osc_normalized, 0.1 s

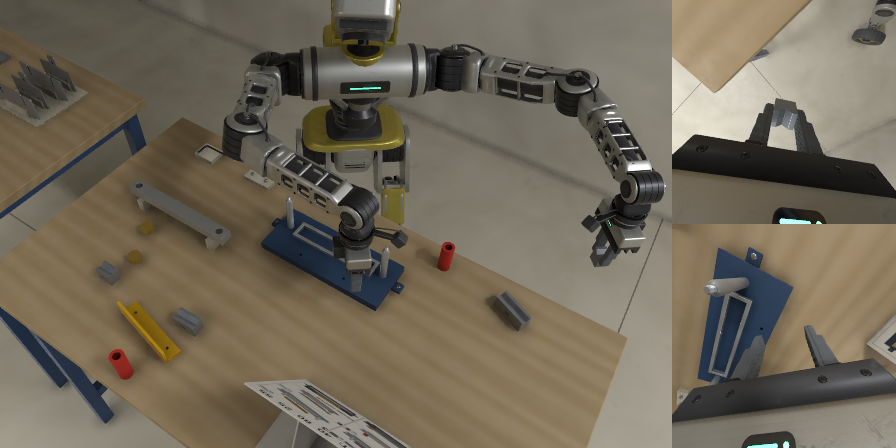R 535 -61 112, 0 0 -100, 100 2 0, 56. L 518 483 112, 0 0 -100, -100 -2 0, 30. Base. Camera 1230 -165 1119, -64 6 -77, 7 100 1

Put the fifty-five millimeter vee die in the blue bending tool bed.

[0.015, -0.120, -0.001, 0.000, 0.000, -0.058, -0.02, 0.000, 0.000, 0.000, 0.000, 0.000, 0.000, 0.64, 0.000, 0.000, 0.000]
